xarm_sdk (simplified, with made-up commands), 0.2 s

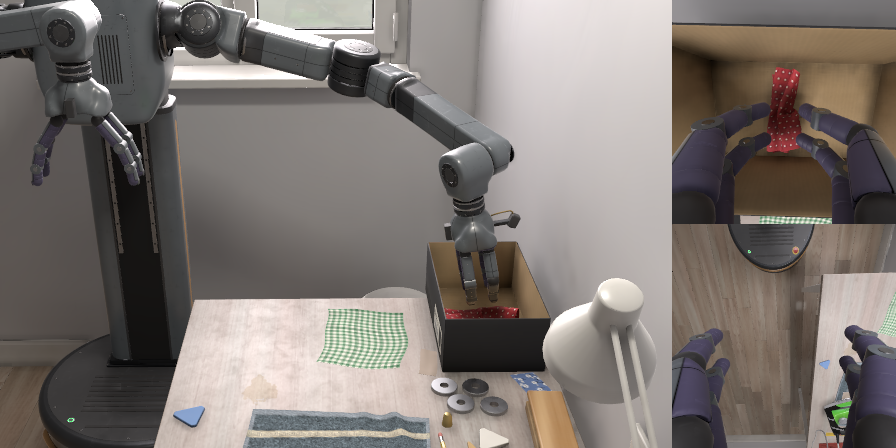R 530 75 1097, 0 0 -100, 0 100 0, 151, tips 22 -87 176, 22 87 176, -22 87 176, -22 -87 176. L 502 816 829, -1 17 -98, 100 0 -1, 35, tips 22 27 176, 22 -27 176, -22 -26 176, -22 26 176. Camera 1992 522 1687, -90 0 -43, 1 100 -1
right.set_servo_cartesian([529.9, 75.1, 1097.3, -180.0, 0.0, -180.0])
right.set_gripper_position(850)
right.move_thumb(22.1, -87.4, 176.0)
right.move_index(22.1, 87.2, 176.1)
right.move_middle(-22.1, 87.2, 176.1)
right.move_ring(-22.1, -87.2, 176.1)
left.set_servo_cartesian([501.7, 816.5, 828.9, -179.2, -10.1, 89.9])
left.set_gripper_position(196)
left.move_thumb(22.1, 27.4, 176.0)
left.move_index(22.1, -26.7, 176.1)
left.move_middle(-22.1, -26.3, 175.8)
left.move_ring(-22.1, 26.5, 175.9)

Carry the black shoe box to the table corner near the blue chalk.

right.set_servo_cartesian([529.2, 74.7, 1097.6, -180.0, 0.0, -180.0])
left.set_servo_cartesian([494.1, 817.4, 863.5, -179.9, -9.9, 90.5])
left.set_gripper_position(223)
left.move_thumb(22.1, 29.6, 175.9)
left.move_index(22.1, -29.8, 176.1)
left.move_middle(-22.1, -29.2, 175.8)
left.move_ring(-22.1, 29.2, 175.9)
